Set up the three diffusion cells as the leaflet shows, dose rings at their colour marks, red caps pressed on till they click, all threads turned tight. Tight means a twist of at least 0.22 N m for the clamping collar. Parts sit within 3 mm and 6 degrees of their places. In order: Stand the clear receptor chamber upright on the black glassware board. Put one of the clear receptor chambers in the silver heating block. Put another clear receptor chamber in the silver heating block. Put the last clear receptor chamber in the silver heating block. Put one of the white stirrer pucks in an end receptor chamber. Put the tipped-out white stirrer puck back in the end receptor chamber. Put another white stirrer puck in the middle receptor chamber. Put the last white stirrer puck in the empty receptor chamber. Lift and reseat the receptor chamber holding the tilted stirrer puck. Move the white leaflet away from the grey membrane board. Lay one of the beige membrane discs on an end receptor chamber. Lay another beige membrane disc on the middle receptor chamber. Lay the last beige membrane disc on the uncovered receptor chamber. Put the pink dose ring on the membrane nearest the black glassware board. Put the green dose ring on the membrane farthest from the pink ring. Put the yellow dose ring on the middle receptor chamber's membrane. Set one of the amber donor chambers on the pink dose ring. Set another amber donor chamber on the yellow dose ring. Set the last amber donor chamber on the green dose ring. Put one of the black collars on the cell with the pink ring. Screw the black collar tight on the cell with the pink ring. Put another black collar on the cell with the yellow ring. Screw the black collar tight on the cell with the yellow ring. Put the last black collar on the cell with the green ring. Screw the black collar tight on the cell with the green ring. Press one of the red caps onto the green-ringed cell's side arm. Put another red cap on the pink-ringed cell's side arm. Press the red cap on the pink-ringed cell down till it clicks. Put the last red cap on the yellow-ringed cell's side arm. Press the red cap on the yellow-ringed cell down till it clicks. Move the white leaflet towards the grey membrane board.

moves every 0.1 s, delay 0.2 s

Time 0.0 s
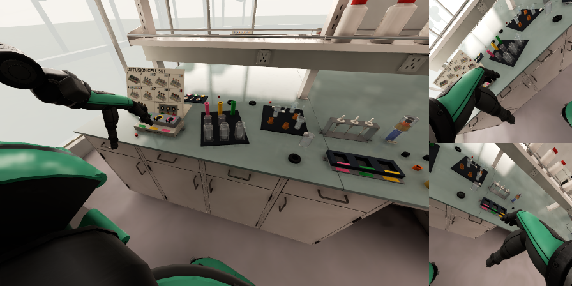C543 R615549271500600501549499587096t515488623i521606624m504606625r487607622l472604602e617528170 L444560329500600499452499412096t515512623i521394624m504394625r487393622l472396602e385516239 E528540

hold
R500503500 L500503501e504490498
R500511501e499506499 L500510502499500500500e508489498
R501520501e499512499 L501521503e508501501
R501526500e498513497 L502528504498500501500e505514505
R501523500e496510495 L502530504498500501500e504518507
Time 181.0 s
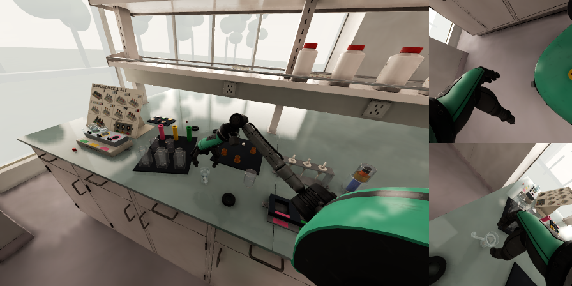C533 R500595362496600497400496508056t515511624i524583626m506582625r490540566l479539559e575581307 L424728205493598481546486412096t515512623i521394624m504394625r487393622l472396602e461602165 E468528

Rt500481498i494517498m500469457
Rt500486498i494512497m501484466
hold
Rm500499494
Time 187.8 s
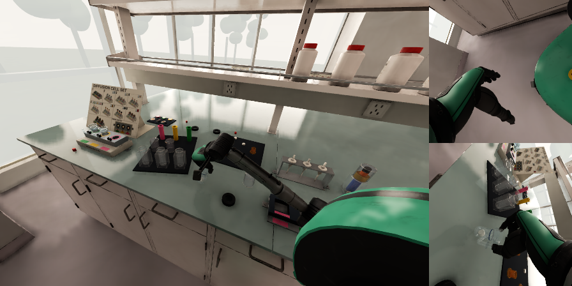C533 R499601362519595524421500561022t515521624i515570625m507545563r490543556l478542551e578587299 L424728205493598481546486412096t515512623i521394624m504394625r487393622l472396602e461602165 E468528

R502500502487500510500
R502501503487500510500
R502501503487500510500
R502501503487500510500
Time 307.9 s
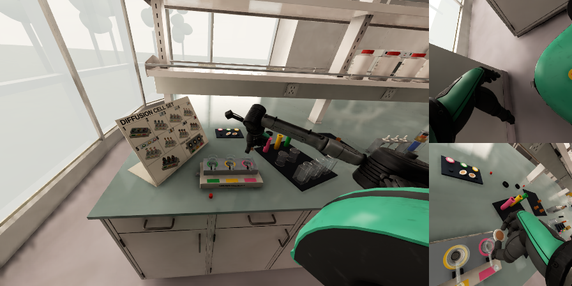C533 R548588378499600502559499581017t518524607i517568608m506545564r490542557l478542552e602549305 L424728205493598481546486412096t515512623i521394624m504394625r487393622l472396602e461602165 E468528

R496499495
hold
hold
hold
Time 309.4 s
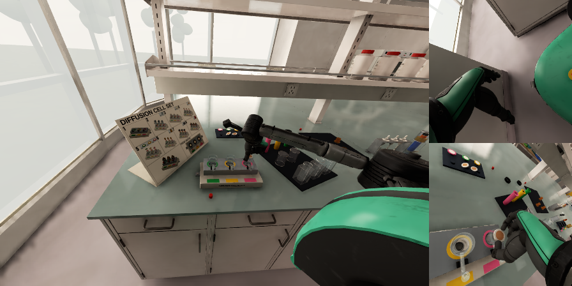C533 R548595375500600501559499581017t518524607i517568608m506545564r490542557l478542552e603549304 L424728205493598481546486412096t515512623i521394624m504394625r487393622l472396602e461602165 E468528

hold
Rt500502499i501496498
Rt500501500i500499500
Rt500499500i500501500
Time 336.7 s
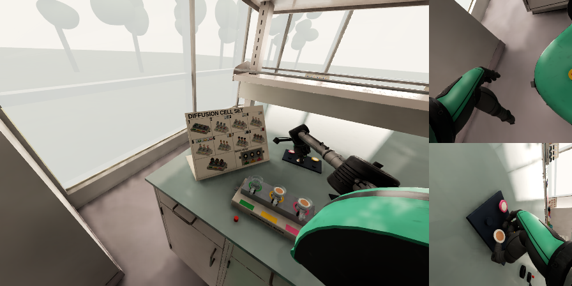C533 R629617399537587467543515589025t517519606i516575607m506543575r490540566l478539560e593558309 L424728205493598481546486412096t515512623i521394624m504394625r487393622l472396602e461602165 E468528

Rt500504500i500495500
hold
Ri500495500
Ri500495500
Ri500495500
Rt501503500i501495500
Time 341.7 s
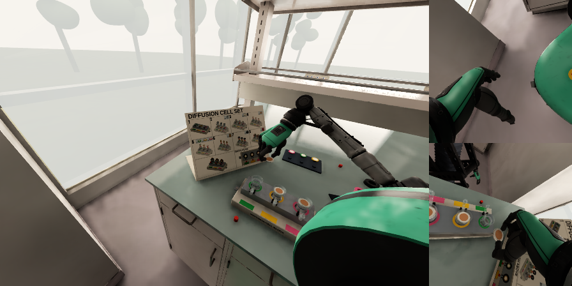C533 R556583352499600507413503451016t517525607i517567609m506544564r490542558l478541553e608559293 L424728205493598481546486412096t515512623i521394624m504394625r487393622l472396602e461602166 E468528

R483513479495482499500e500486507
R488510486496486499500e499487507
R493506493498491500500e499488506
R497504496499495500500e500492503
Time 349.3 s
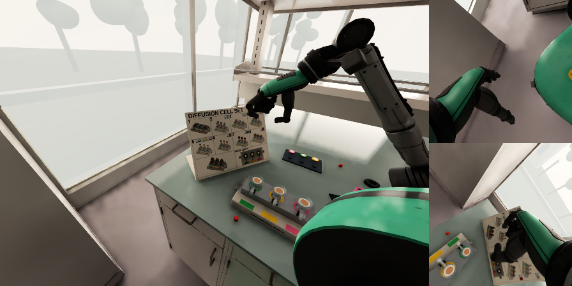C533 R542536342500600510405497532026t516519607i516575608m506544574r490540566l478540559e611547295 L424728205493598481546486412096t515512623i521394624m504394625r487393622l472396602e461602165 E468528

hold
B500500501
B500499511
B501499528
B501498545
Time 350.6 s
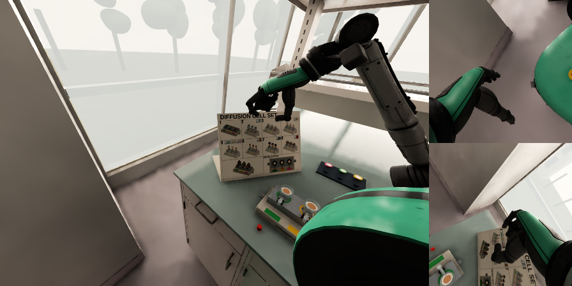C533 R542536342501599510406497534026t516519607i516575608m506544574r490540566l478540559e610547296 L424728205493598481546486412096t515512623i521394624m504394625r487393622l472396602e462602165 E468528

B501497535
B501499519
B500498512
B500496515
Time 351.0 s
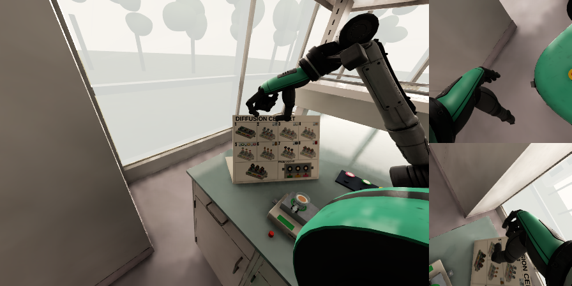C533 R542536342501599510406497534026t516519607i516575608m506544574r490540566l478540559e610547295 L424728204493598481546486412096t515512623i521394624m504394625r487393622l472396602e461602165 E468528

B500496518
B501498511
hold
hold
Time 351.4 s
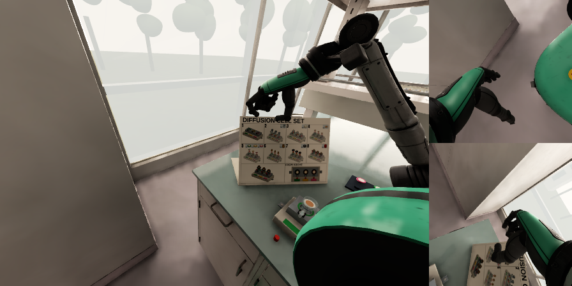C533 R542536342501599510406497534026t516519607i516575608m506544574r490540566l478540559e611547295 L424728205493598481546486412096t515512623i521394624m504394625r487393622l472396602e461602165 E468528

hold
hold
hold
hold
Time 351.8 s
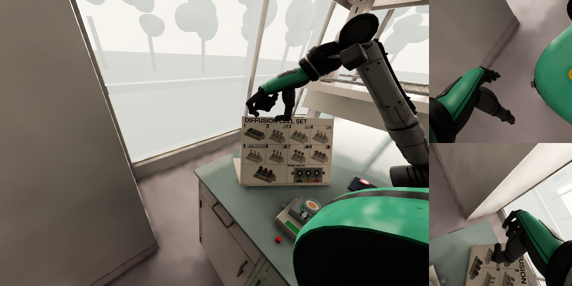C533 R542536342501599510406497534026t516519607i516575608m506544574r490540566l478540559e611547295 L424728205493598481546486412096t515512623i521394624m504394625r487393622l472396602e461602165 E468528

hold
hold
hold
hold
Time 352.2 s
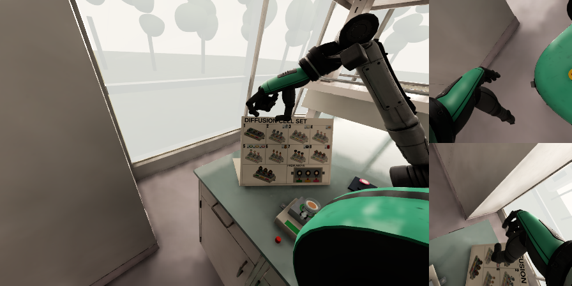C533 R542536342501599510406497534026t516519607i516575608m506544574r490540566l478540559e611547295 L424728205493598481546486412096t515512623i521394624m504394625r487393622l472396602e461602165 E468528

R511506502500505500500
R524511504500510500500
R538516506499515500500
R546517508499518500500
R551517510499520500500e499529483
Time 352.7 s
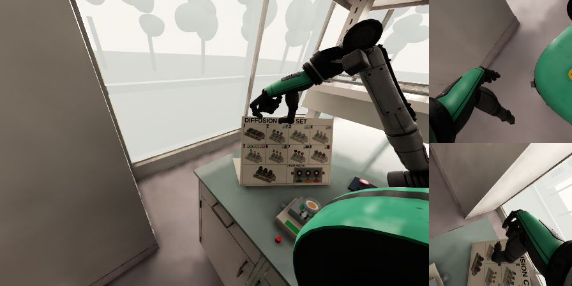C533 R548539343501599510409497542026t516519607i516575608m506544574r490540566l478540559e610555292 L424728205493598481546486412096t515512623i521394624m504394625r487393622l472396602e461602165 E468528

R553515510499521499500e504518479
R555514510499521499500e509509475
R555514511499520499500e511504473
R556513511499520500500e509503476
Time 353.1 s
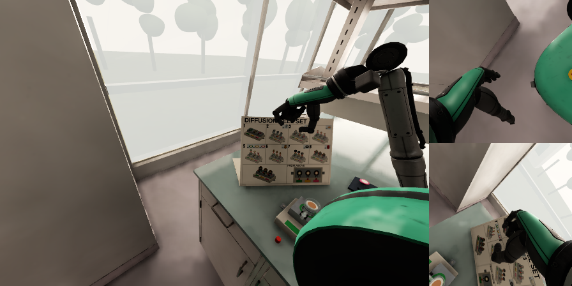C533 R566545347502600508423497563026t516519607i516575608m506544574r490540566l478540559e610564286 L424728205493598481546486412096t515512623i521394624m504394625r487393622l472396602e461602165 E468528

R557513511499520500500e505505481
R557514511500520499500
R556515511500520499500
R555517511499521499500
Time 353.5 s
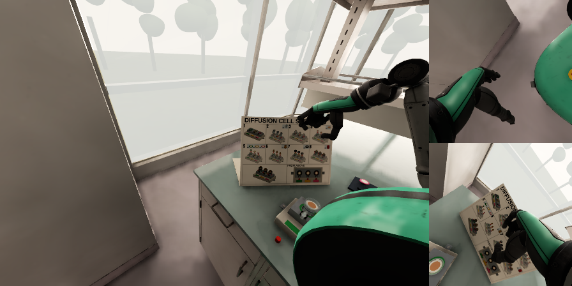C533 R592551351503600505447498585026t516519607i516575608m506544574r490540566l478540559e613567276 L424728205493598481546486412096t515512623i521394624m504394625r487393622l472396602e461602165 E468528

R555519510499521500500
R554520510500520500500
R554522509500520500500
R553524509500521499500e501502492
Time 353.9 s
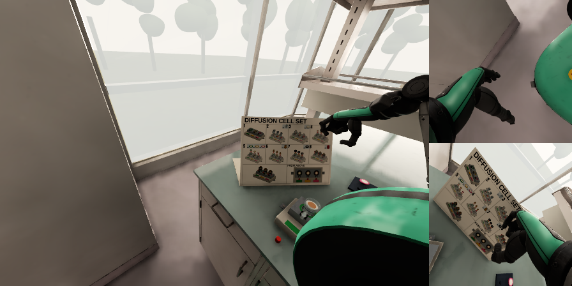C533 R615559355504600502473499596026t516519607i516575608m506544574r490540566l478540559e613569272 L424728205493598481546486412096t515512623i521394624m504394625r487393622l472396602e461602165 E468528

R551526509500521499500e502500493
R550527508500521500500
R548529507500520500500
R546530507501520500500e496506503
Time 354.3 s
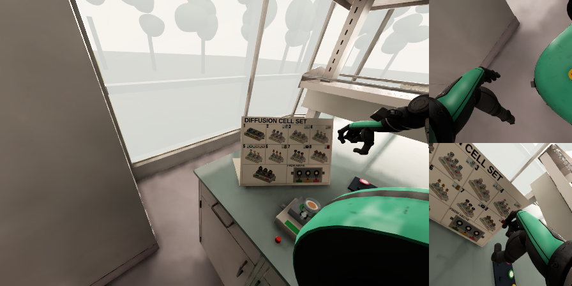C533 R636569358504600500502500600026t516519607i516575608m506544574r490540566l478540559e613570270 L424728205493598481546486412096t515512623i521394624m504394625r487393622l472396602e461602165 E468528

R544532506501521499500e496505504
R542533506501521500500e498502504
R541532505500521500500
R538532505500520500500
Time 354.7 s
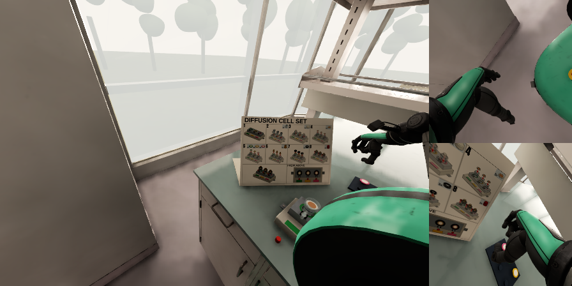C533 R655582360502600499531500595026t516519607i516575608m506544574r490540566l478540559e612571272 L424728205493598481546486412096t515512623i521394624m504394625r487393622l472396602e461602165 E468528

R536531505501520499500
R534530505501521499500
R532528504501521500500
R530525504501520500500
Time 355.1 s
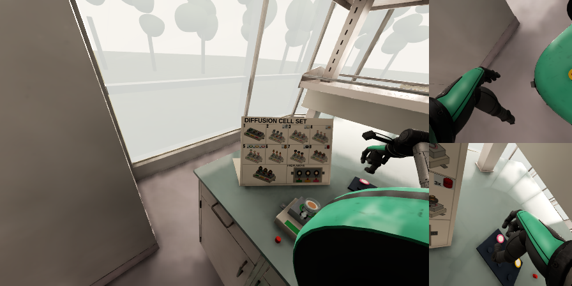C533 R669594362501600499553501585026t516519607i516575608m506544574r490540566l478540559e612570274 L424728205493598481546486412096t515512623i521394624m504394625r487393622l472396602e461602165 E468528

R527522504501520499500
R521515504501517499500
R515509503501512499500
R509504502501508499500
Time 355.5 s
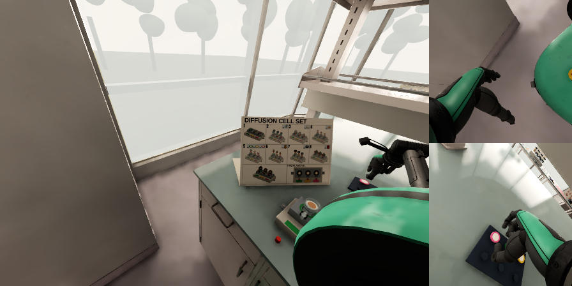C533 R682606363499600499577501563026t516519607i516575608m506544574r490540566l478540559e611565282 L424728205493598481546486412096t515512623i521394624m504394625r487393622l472396602e461602165 E468528

R505501501
R502499501500502500500
hold
hold
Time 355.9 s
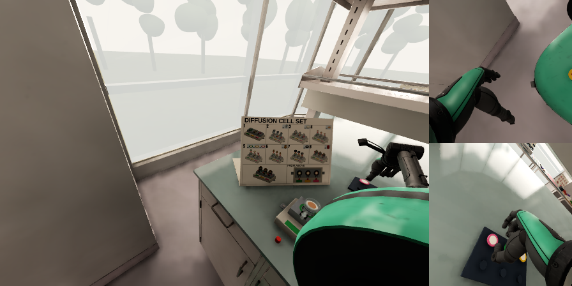C533 R686608364500600500583500556026t516519607i516575608m506544574r490540566l478540559e611563285 L424728205493598481546486412096t515512623i521394624m504394625r487393622l472396602e461602165 E468528

hold
hold
R498505498
R496511497500500499500
R497516497
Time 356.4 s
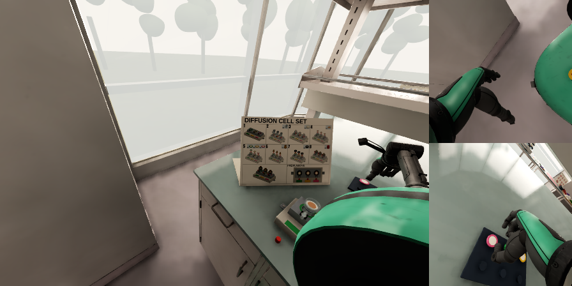C533 R686608364500600500583500555026t516519607i516575608m506544574r490540566l478540559e611564285 L424728205493598481546486412096t515512623i521394624m504394625r487393622l472396602e461602165 E468528

R498517498
R499514500
R499511500
R500507500
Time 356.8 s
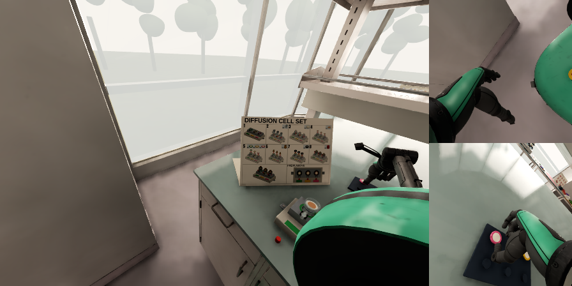C533 R685614363501600500583500555026t516519607i516575608m506544574r490540566l478540559e610567284 L424728205493598481546486412096t515512623i521394624m504394625r487393622l472396602e461602165 E468528

R500505499
R500501500
hold
hold
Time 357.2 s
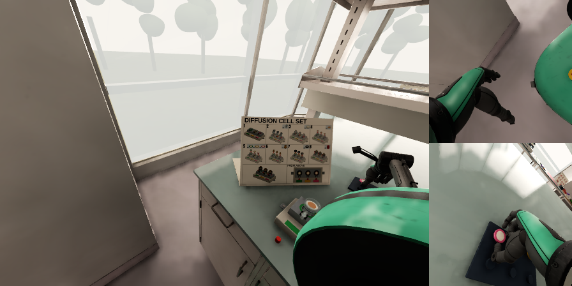C533 R685617363501600500583500555026t516519607i516575608m506544574r490540566l478540559e610567284 L424728205493598481546486412096t515512623i521394624m504394625r487393622l472396602e461602165 E468528

hold
Rt500502500i500497500
Rt501505500i501495500
Ri501495500
Ri500495500
Ri500495500
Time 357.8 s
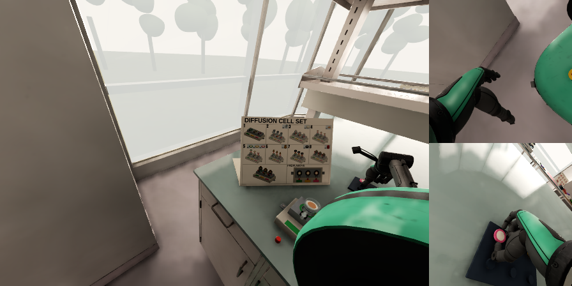C533 R684617363501600500583500555020t517523607i517571608m506544574r490540566l478540559e610567284 L424728205493598481546486412096t515512623i521394624m504394625r487393622l472396602e461602165 E468528

Rt500499500i500499500
Rt499501499i500499499m500500499
Rt500503498i501498498m500500497r500500497l500500498
R500499500l501500497
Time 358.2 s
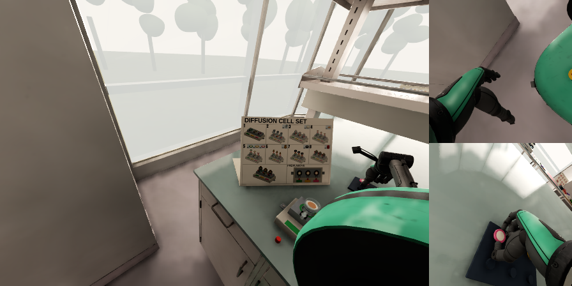C533 R685617363501600500583500555019t517522607i517568608m506544574r490540566l478540559e610567284 L424728205493598481546486412096t515512623i521394624m504394625r487393622l472396602e461602165 E468528

R500494500t500503499i500496499m500500497r500500497
R499488500m500500497r500500497l501501498
R494481500501498500500m500500497l500500498
R486476499500497500500m500500497r500500497l500500498
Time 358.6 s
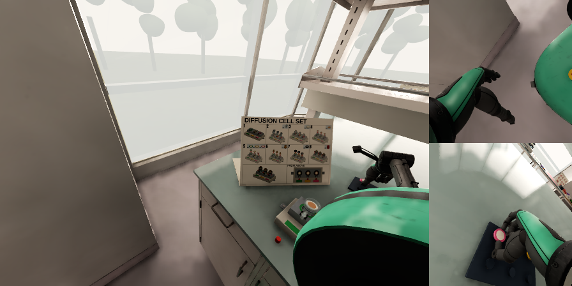C533 R684615363501600500583500555017t517524606i517568607m506544570r490540562l479540556e610567283 L424728205493598481546486412096t515512623i521394624m504394625r487393622l472396602e461602165 E468528

R473472502500497500500i501495499m500500497l500500498
R462470505500498500500e501509485
R458468507500498501500m500501498r500501499l500501498
R458467509499498501500
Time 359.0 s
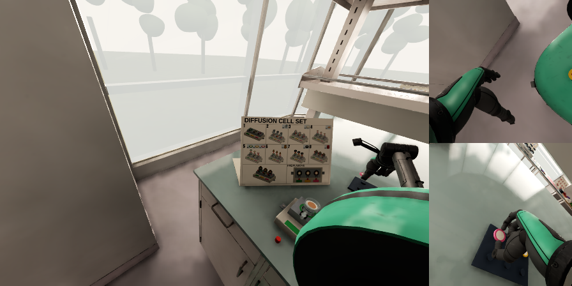C533 R675604364501600501581499558016t517525606i517568608m506544566r490540559l479540553e610571278 L424728205493598481546486412096t515512623i521394624m504394625r487393622l472396602e461602165 E468528

R459466510499498501500
R461465510500498501500r499501499
R468470508500498501500
R477478506
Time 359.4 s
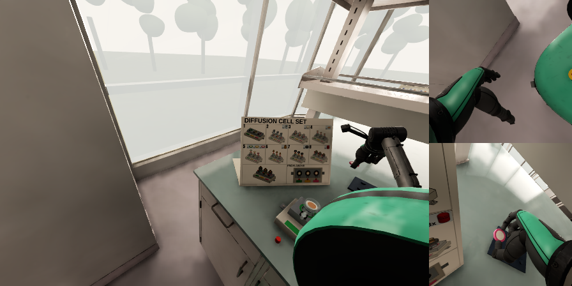C533 R660592367501600501580499560017t517525606i517568608m506545565r490541558l478541552e610572277 L424728205493598481546486412096t515512623i521394624m504394625r487393622l472396602e461602165 E468528

R487488503
hold
hold
hold
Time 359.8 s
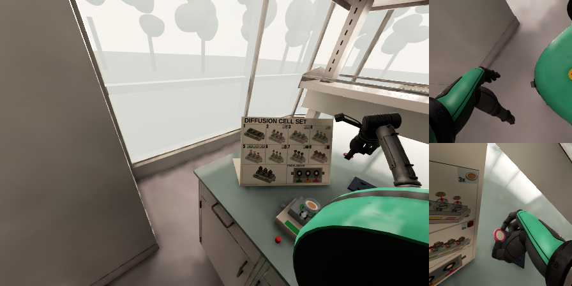C533 R652584369501600501579499561017t517525606i517568608m506545565r490542558l478541552e610570278 L424728205493598481546486412096t515512623i521394624m504394625r487393622l472396602e461602165 E468528

B497501495
B490504481
B481508464
R502498496 B475510453
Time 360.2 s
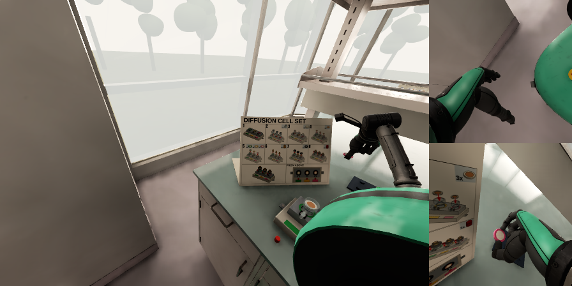C533 R652585369501600500579500561017t517525606i517568608m506545565r490542558l478541552e611570277 L424728204493598480546486412096t515512623i521394624m504394625r487393622l472396602e461602164 E468528

B475510453
B482507465
R498501503 B491504482
B493503483
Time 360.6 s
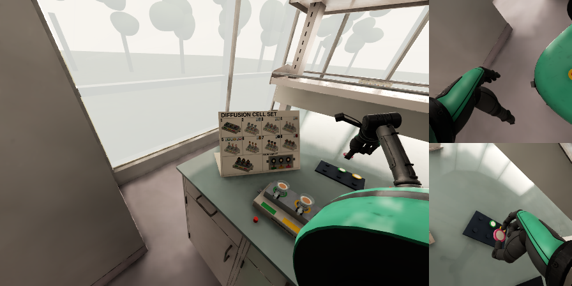C532 R652584370500600501579499561017t517525606i517568608m506545565r490542558l478541552e610571281 L423728206492598481546487412096t515512623i521394624m504394625r487393622l472396602e460602167 E468528

B488504470
B481507453
B477509446
B477509449
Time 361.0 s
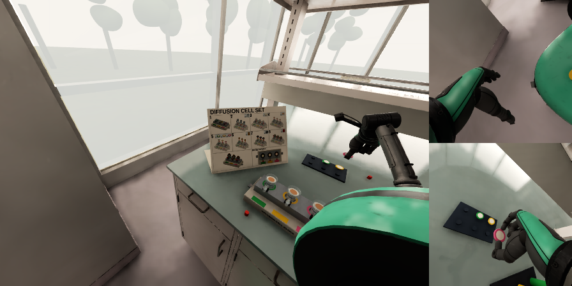C533 R652585369501600500579500561017t517525606i517568608m506545565r490542558l478541552e611570277 L424728204493598480546485412096t515512623i521394624m504394625r487393622l472396602e461602164 E468528

B483506462
B492503479
B495501484
B491502474
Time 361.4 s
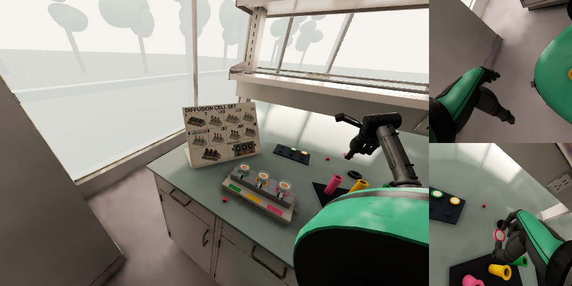C533 R652584370500600501579499561017t517525606i517568608m506545565r490542558l478541552e610570280 L424728206493598481546486412096t515512623i521394624m504394625r487393622l472396602e461602167 E468528

B485505457
B480506445
B478506442
B480506447
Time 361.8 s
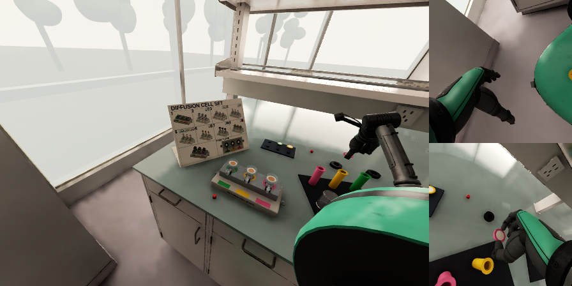C533 R652585369500600500579500561017t517525606i517568608m506545565r490542558l478541552e610570278 L424728205493598481546486412096t515512623i521394624m504394625r487393622l472396602e461602165 E468528

B486505460
B493502478
hold
hold
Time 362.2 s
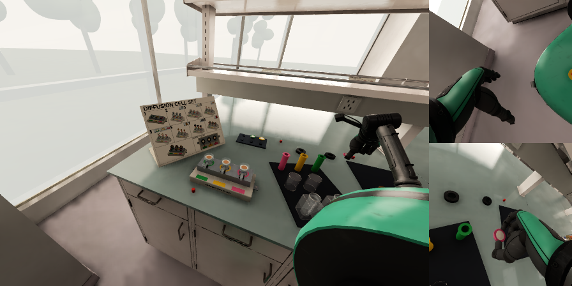C533 R652585370500600501579500561017t517525606i517568608m506545565r490542558l478541552e609570280 L424728205493598481546486412096t515512623i521394624m504394625r487393622l472396602e461602166 E468528

hold
hold
Rt501502500i501495497
hold
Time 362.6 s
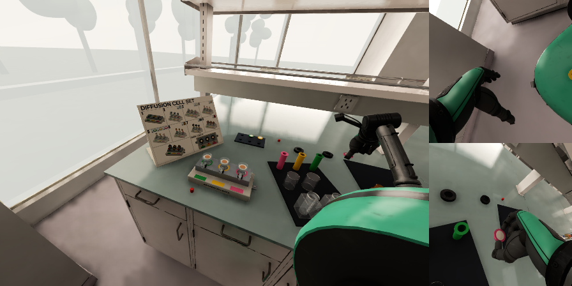C533 R652585369500600500579500561017t517525606i517568608m506545565r490542558l478541552e610570278 L424728204493598481546486412096t515512623i521394624m504394625r487393622l472396602e461602165 E468528

hold
R490495500500496500500
R478490500500492500500
R463489499501491500500
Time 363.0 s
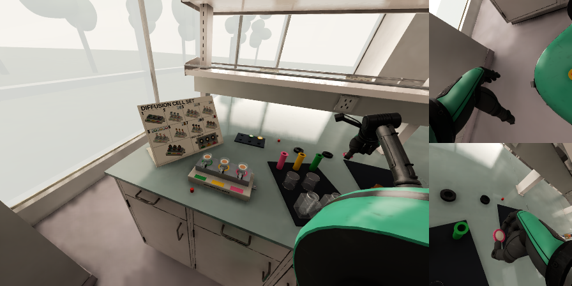C533 R650584369500600500578500562017t518524608i518567607m506545565r490542558l478541552e610570278 L424728205493598481546486412096t515512623i521394624m504394625r487393622l472396602e461602165 E468528

R451491499501491500500
R445495499500492500500
R445496499500493500500e498506496
R445498498500493500500e498504497
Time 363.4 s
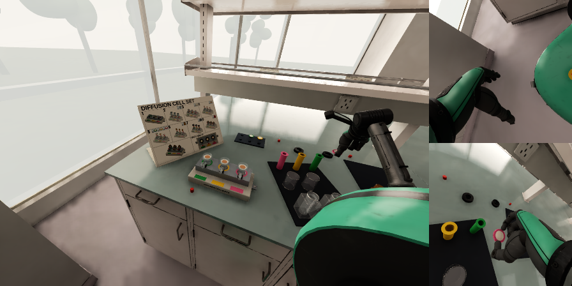C533 R635581369501600502571498571017t518524608i518567607m506545565r490542558l478541552e609573277 L424728205493598481546486412096t515512623i521394624m504394625r487393622l472396602e461602166 E468528

R445499497500493501500e498503500
R444499498500494501500
R444501497500494501500
R444500497500494500500
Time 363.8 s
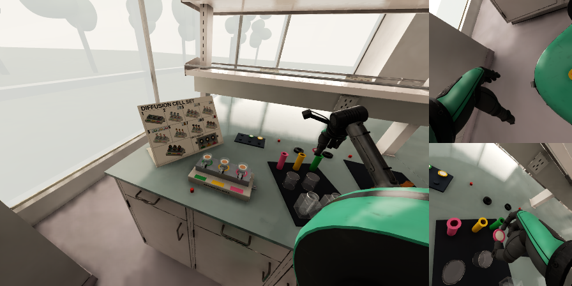C533 R610580369501600502563497578017t518524608i518567607m506545565r490542558l478541552e608576276 L424728205493598481546486412096t515512623i521394624m504394625r487393622l472396602e461602165 E468528

R445501496500493501500t499503498i500496499
R445502496500493501500e499495510
R445502496500493501500
R445503495500493500500
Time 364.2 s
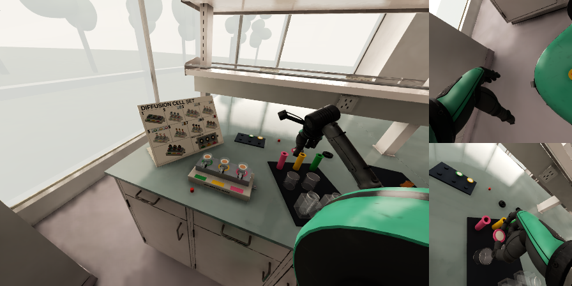C533 R590580367501600503556497583017t518524607i517567607m506545565r490542558l478541552e607576278 L424728205493598481546486412096t515512623i521394624m504394625r487393622l472396602e461602165 E468528

R446504494500492500500
R446505493500492501500
R446506492500491501500e498489517
R446508491501489501500e497487517
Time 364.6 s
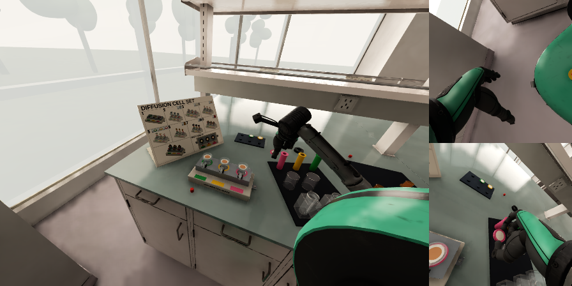C533 R564582365501600503546496589017t518524607i517568608m506545565r490542558l478541552e606572286 L424728205493598481546486412096t515512623i521394624m504394625r487393622l472396602e461602165 E468528

R449510491501488501500
R458510492501489501500
R469509495500491501500
R481506497500493501500
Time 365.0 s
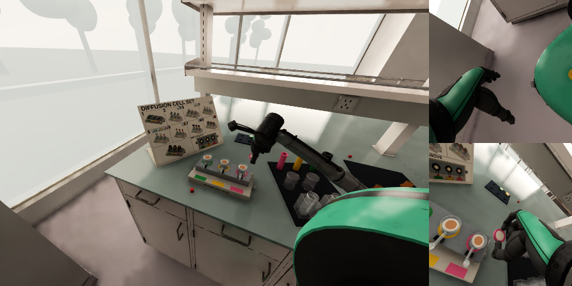C533 R544586362501600505532495594017t518524607i517568608m506545565r490542558l478541552e604567293 L424728205493598481546486412096t515512623i521394624m504394625r487393622l472396602e461602166 E468528

R490503499
R496501500
hold
hold
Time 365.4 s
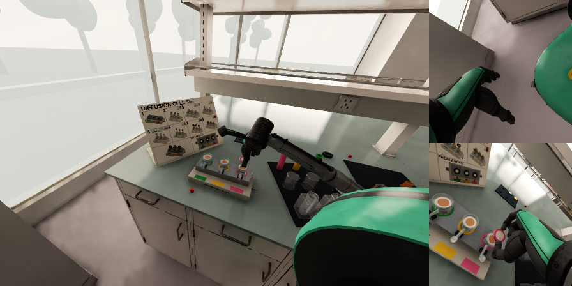C533 R538588361500600505527495596017t518524607i517568608m506545565r490542558l478541552e603567295 L424728205493598481546486412096t515512623i521394624m504394625r487393622l472396602e461602166 E468528

R500500500
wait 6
R503506499498499501500
R505513499497499502500
R504515500497500502500
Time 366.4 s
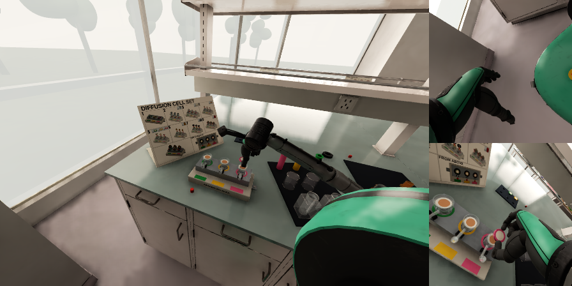C533 R539589361499600504526496596017t518524607i517568608m506545565r490542558l478541552e603568294 L424728205493598481546486412096t515512623i521394624m504394625r487393622l472396602e461602166 E468528

R501512500
R500508500
R500505500
hold
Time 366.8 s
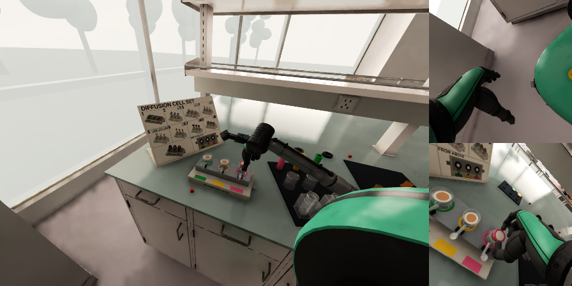C533 R540594361498600501526499597017t518524607i517568608m506545565r490542558l478541552e604570291 L424728205493598481546486412096t515512623i521394624m504394625r487393622l472396602e461602166 E468528

hold
hold
Rt499501499i500498499
Rt500499500i500499500
Ri500501500
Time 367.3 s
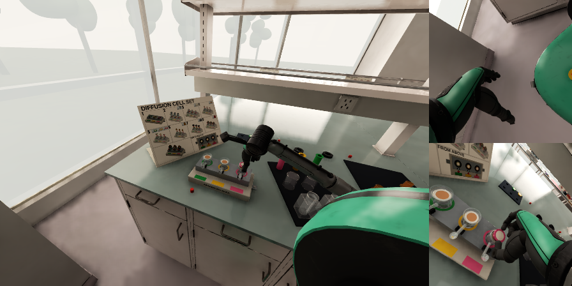C533 R540595361498600501526499597017t518524607i517568608m506545565r490542558l478541552e604570291 L424728205493598481546486412096t515512623i521394624m504394625r487393622l472396602e461602166 E468528

Rt500498500i500502500
Rt499496500i499505500m500499502r500499502l500499501
R500500500t499496500i499506500m500499505r500500502l500499504
Rm500500506r501498503l500499503
